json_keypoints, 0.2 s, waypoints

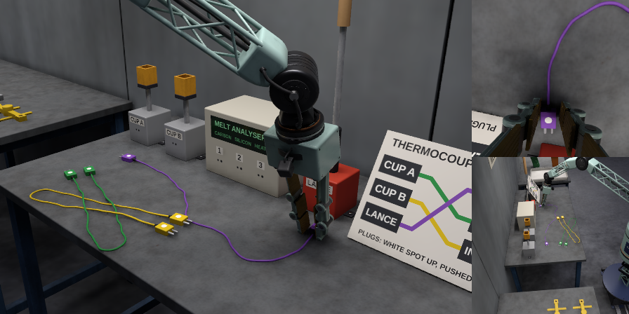R 283 -1044 29, 22 -15 -96, 54 84 -1, 33. Base. Camera -662 -993 585, 91 11 -39, 11 -99 0
{"arm": {"points": [256.6, -1026.5, 144.6, 268.6, -1066.4, 29.1, 297.2, -1022.3, 28.7]}, "base": [0.0, 0.0, 0.000]}

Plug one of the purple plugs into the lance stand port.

{"arm": {"points": [261.8, -1031.1, 145.1, 273.6, -1071.0, 29.3, 303.1, -1024.7, 29.4]}, "base": [0.0, 0.1, 0.000]}
